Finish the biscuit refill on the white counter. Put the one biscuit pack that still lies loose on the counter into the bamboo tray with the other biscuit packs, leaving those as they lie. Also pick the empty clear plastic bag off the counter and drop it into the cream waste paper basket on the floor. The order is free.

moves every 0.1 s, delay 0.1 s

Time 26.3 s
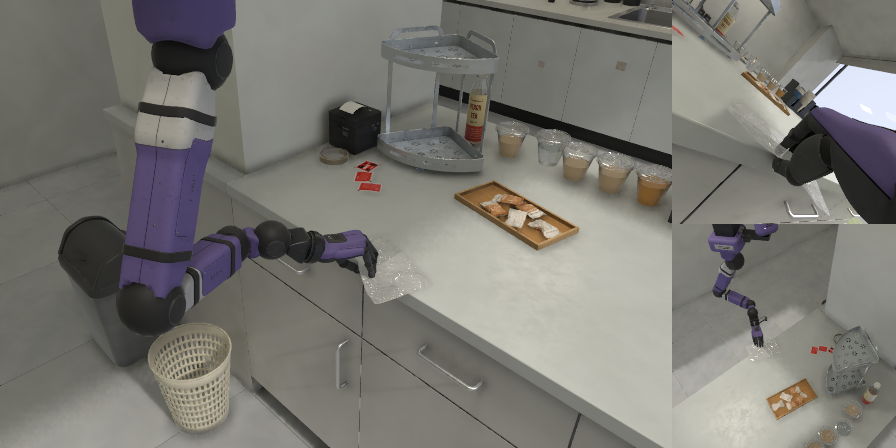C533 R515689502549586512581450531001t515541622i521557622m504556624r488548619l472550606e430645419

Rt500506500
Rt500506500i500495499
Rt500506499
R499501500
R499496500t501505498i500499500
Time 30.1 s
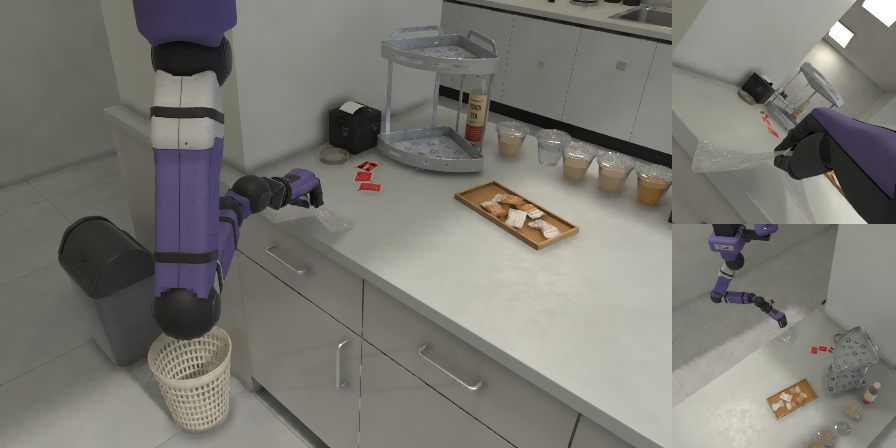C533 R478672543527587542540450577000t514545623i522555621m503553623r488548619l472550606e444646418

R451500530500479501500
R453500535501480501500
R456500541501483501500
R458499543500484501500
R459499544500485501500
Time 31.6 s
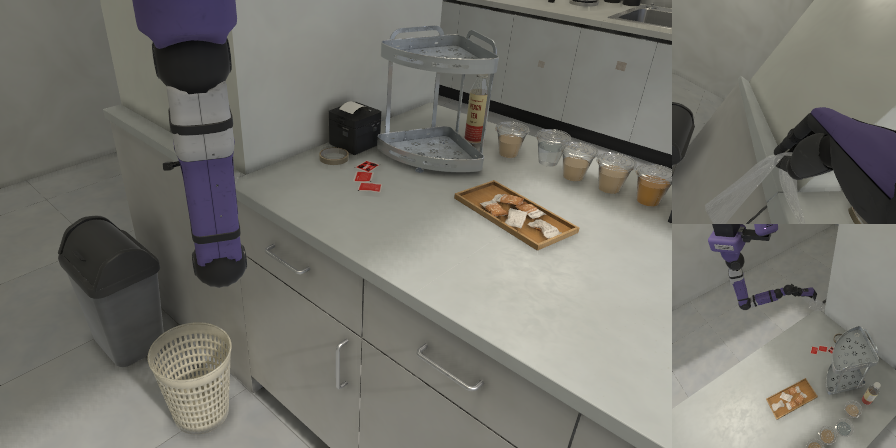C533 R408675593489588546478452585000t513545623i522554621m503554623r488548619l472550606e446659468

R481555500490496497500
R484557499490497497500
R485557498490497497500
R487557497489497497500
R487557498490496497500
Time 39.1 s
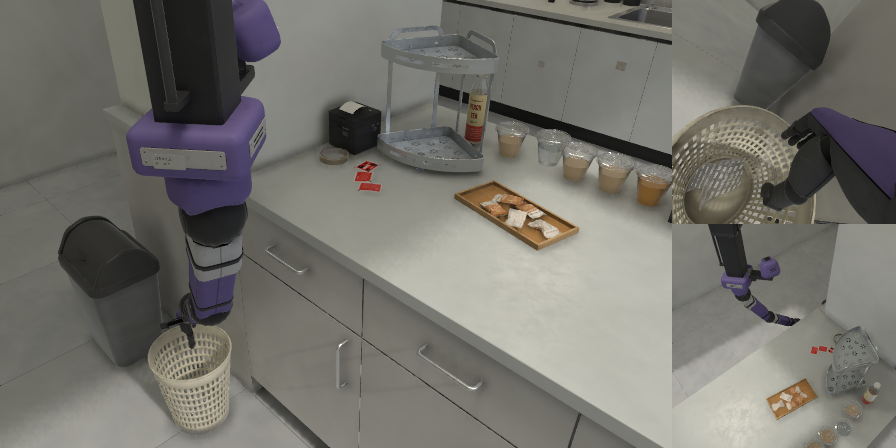C533 R383819586500600500456500590069t515505622i521590623m504589623r487590619l472590604e427717504

R500491500
R500483500
R500470500
R500459499
R500452500
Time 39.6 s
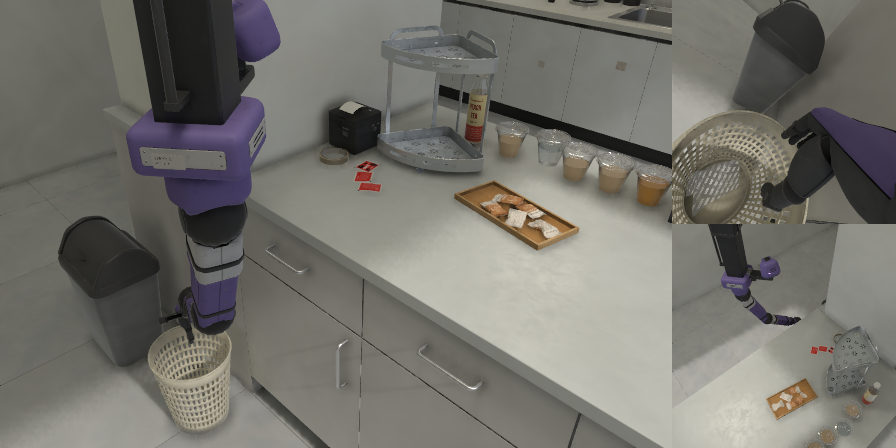C533 R383812586500600500456500590070t515505622i521590623m504590623r487590619l472591604e430720498

R500453500
R500462501
R500473501
R500487500
hold
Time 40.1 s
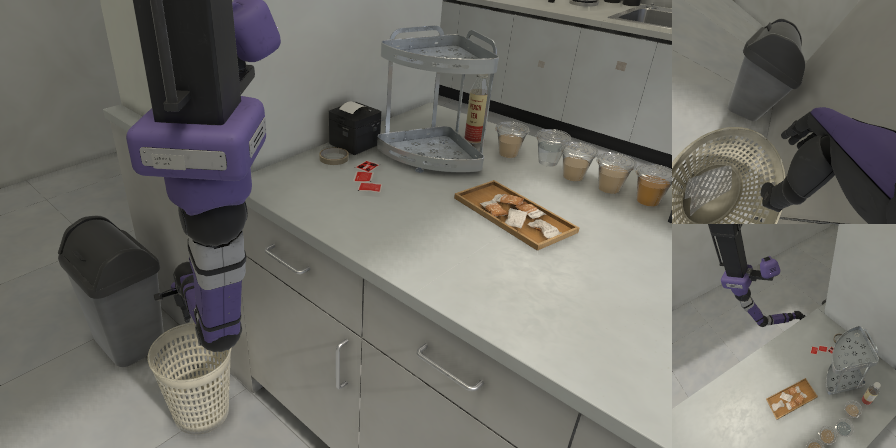C533 R383792586500600500456500590070t515505622i521590623m504590623r487590619l472591604e434723490

hold
hold
hold
hold
R500500500
hold
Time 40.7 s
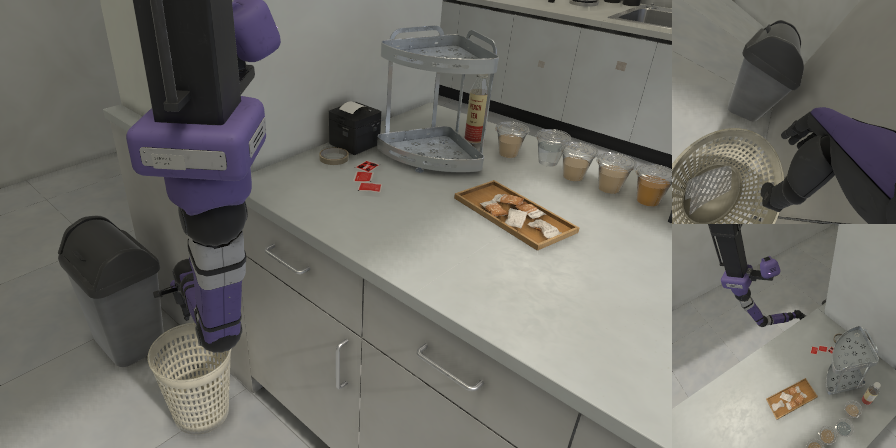C533 R383791586500600500456500590070t515505622i521590623m504590623r487590619l472591604e434723490

hold
hold
hold
hold
hold
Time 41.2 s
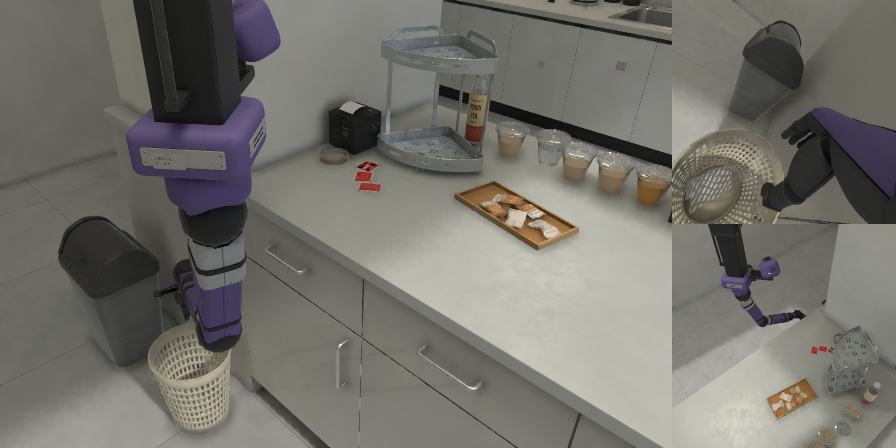C533 R383791586500600500456500590070t515505622i521590623m504590623r487590619l472591604e434723490

hold
hold
hold
hold
hold
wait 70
done
